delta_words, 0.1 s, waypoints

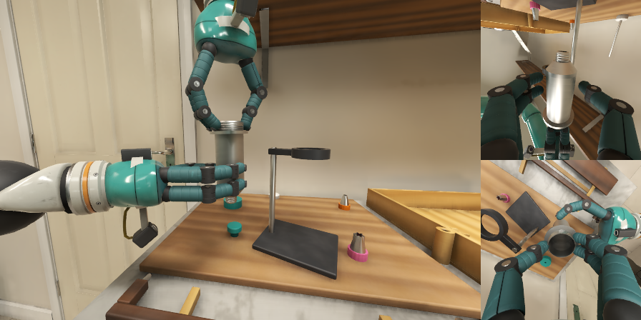R -17 -24 261, 2 100 0, -90 2 -43, 36, tips 0 -27 145, 12 26 146, -12 26 146. L -22 56 259, 90 -1 44, -44 1 90, 55, tips 0 36 145, 12 -35 147, -12 -35 147. Base. Head -10 8. Camera 226, 0 14 99, 100 0 0

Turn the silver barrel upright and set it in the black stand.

R up 2 tipleft 1 close 14t500514496i500489497m500489497 L left 6 near 3 tipaway 0 open 1t500500500i500500500m500500500 B500501500 E504499
